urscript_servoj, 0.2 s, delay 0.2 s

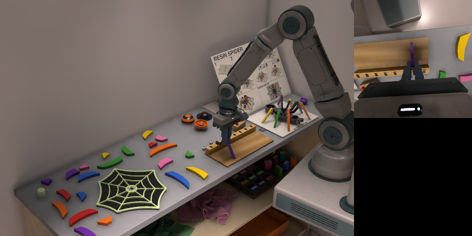R joints 1 26 9 124 -8 31 25, 467 51 73, 0 0 -100, 17 98 0, 8. Torso joints 542. Base. Camera -399 1454 1108, 54 -68 -50, -78 -62 0
servoj([0.0146, 0.4551, 0.1645, 2.1581, -0.1425, 0.5366, 0.4295])
rq_move(236)
set_torso([0.542])
set_base([0.000, 0.000, 0.0000])

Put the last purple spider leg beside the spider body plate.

servoj([0.0213, 0.4258, 0.1722, 2.1538, -0.1328, 0.5698, 0.4211])
rq_move(255)
